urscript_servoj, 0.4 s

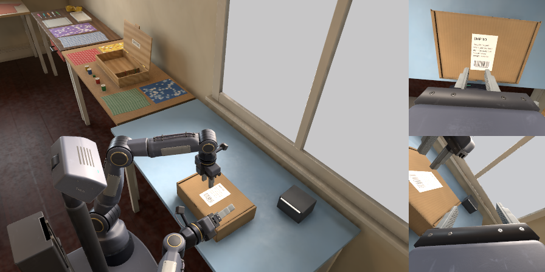R joints -56 -29 -13 138 75 -41 -151, 390 -163 220, 98 14 -11, 16 -49 86, 90. L joints -47 31 -18 64 -10 94 31, 457 20 167, 5 0 -100, 1 -100 0, 36. Torso joints 264. Base. Camera -51 -619 1070, 47 62 -63, 81 -58 3
servoj([-0.9695, -0.5094, -0.2185, 2.4031, 1.3018, -0.7163, -2.6291]) # right
rq_move(46) # right
servoj([-0.8285, 0.5420, -0.3126, 1.1088, -0.1667, 1.6489, 0.5444]) # left
rq_move(171) # left
set_torso([0.264])
set_base([0.000, 0.000, 0.0000])

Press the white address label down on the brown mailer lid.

servoj([-0.8283, 0.5318, -0.3143, 1.0890, -0.1755, 1.6641, 0.5347]) # left
set_base([0.000, 0.000, 0.0001])
